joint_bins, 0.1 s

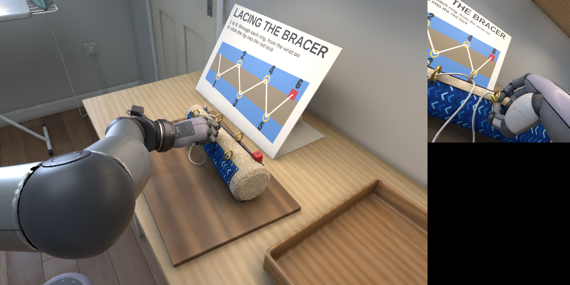R joints 122 54 43 127 17 73 -44, 554 -179 91, 62 7 -78, 70 -51 50, 0, tips 15 34 90, 15 51 91, 5 37 56, -8 35 50. Torso joints 656. Base. Camera 208 -573 509, 52 57 -63, 74 -67 1

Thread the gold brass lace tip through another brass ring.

127 129 130 127 129 128 126 0 128 128 128 128 128 128 128 128 128 128 128 128 128 128 128 128
